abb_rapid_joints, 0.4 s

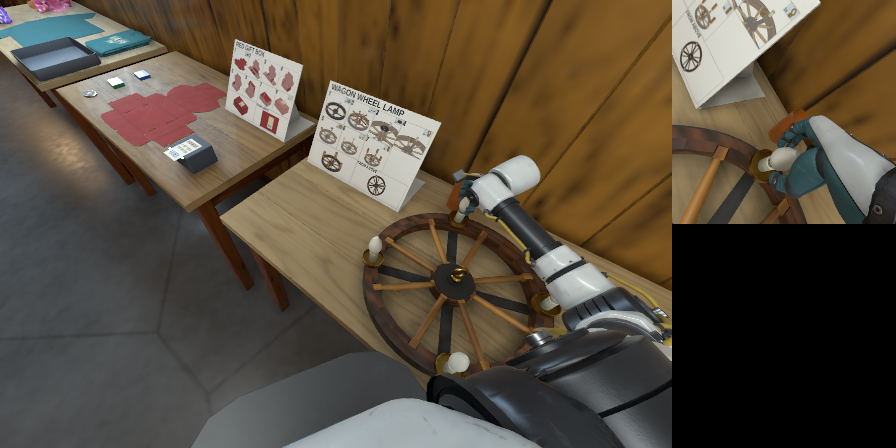R joints 2 54 91 34 -61 34, 444 -568 915, -2 0 -100, 88 -48 -2, 37, tips 15 21 125, 24 73 126, 6 73 125, -10 40 64, -22 40 59. Torso joints 407. Base. Camera 66 -32 1503, 59 -21 -78, -34 -94 0
MoveAbsJ [1.8,53.6,90.6,34.1,-61.1,33.5], vmax, fine, tool0;
g_MoveTo 37.2;
Set_thumb [14.8,20.6,124.6];
Set_index [23.8,72.8,125.5];
Set_middle [6.4,72.8,125.5];
Set_ring [-9.8,40.5,63.6];
Set_little [-21.6,39.6,58.6];
Set_torso [406.7];
Set_base [0.0,0.0,0.0];

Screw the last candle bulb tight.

MoveAbsJ [6.0,59.9,81.0,70.2,-56.4,-17.8], vmax, fine, tool0;
Set_thumb [14.7,20.7,124.6];
Set_index [23.9,72.4,125.6];
Set_middle [6.3,72.7,125.5];
Set_ring [-9.8,40.5,65.7];
Set_little [-21.4,39.4,59.3];
Set_base [0.1,0.1,0.0];
